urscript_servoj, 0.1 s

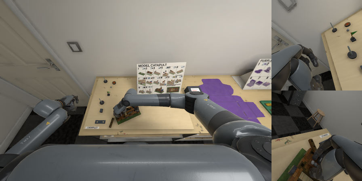R joints 49 23 -83 91 80 -46 -51, 368 118 74, 1 2 -100, -46 89 2, 20, tips 17 26 123, 25 63 124, 6 63 125, -13 42 58. L joints -37 57 -1 127 19 -50 49, 393 421 183, 0 0 -100, -96 -26 0, 10, tips 17 -28 108, 26 -65 109, 6 -44 75, -13 -40 66. Torso joints 870. Base. Head 0 56. Camera 121 0 773, 56 0 -83, 0 -100 0
servoj([0.8563, 0.3951, -1.4536, 1.5874, 1.3965, -0.7999, -0.8832]) # right
rq_move(202) # right
set_thumb([0.017, 0.026, 0.123]) # right
set_index([0.025, 0.063, 0.124]) # right
set_middle([0.006, 0.063, 0.125]) # right
set_ring([-0.013, 0.042, 0.058]) # right
servoj([-0.6379, 0.9880, -0.0105, 2.2209, 0.3329, -0.8694, 0.8472]) # left
rq_move(227) # left
set_thumb([0.017, -0.028, 0.108]) # left
set_index([0.026, -0.065, 0.109]) # left
set_middle([0.006, -0.044, 0.075]) # left
set_ring([-0.013, -0.040, 0.066]) # left
set_torso([0.870])
set_base([0.000, 0.000, 0.0000])
set_head([-0.0015, 0.9759])

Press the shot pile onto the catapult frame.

servoj([0.8555, 0.3944, -1.4532, 1.5849, 1.3982, -0.7995, -0.8861]) # right
rq_move(193) # right
set_thumb([0.018, 0.023, 0.123]) # right
set_index([0.025, 0.064, 0.124]) # right
set_ring([-0.014, 0.042, 0.058]) # right
set_thumb([0.017, -0.027, 0.108]) # left
set_middle([0.006, -0.043, 0.074]) # left
set_ring([-0.013, -0.041, 0.067]) # left
set_base([0.000, 0.000, 0.0003])
